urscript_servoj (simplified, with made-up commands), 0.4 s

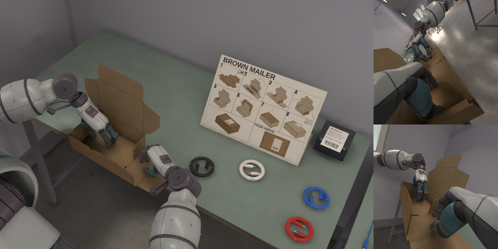R joints 27 43 -20 102 101 -46 -48, 616 -173 833, 9 57 -82, 59 63 51, 15, tips 22 40 153, 30 76 154, 6 76 155. L joints 50 32 -41 102 67 -72 -51, 633 51 824, 15 -2 -99, -1 100 -2, 56, tips 21 -19 153, 30 -96 155, 6 -96 154. Torso joints 501. Base. Camera -149 -772 2053, 60 34 -72, 53 -85 3
right: servoj([0.4737, 0.7474, -0.3428, 1.7751, 1.7615, -0.7994, -0.8359])
right: rq_move(223)
right: set_thumb([0.022, 0.040, 0.153])
right: set_index([0.030, 0.076, 0.154])
right: set_middle([0.006, 0.076, 0.155])
left: servoj([0.8800, 0.5610, -0.7127, 1.7883, 1.1774, -1.2601, -0.8835])
left: rq_move(135)
left: set_thumb([0.021, -0.019, 0.153])
left: set_index([0.030, -0.096, 0.155])
left: set_middle([0.006, -0.096, 0.154])
set_torso([0.501])
set_base([0.000, 0.000, 0.0000])

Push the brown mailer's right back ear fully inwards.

right: servoj([0.4761, 0.7640, -0.3408, 1.8033, 1.7523, -0.7976, -0.8003])
right: set_index([0.030, 0.076, 0.155])
left: servoj([0.8751, 0.5592, -0.7171, 1.7791, 1.1688, -1.2537, -0.8875])
left: rq_move(136)
left: set_thumb([0.024, -0.021, 0.153])
left: set_index([0.030, -0.097, 0.155])
set_base([0.000, 0.000, -0.0005])
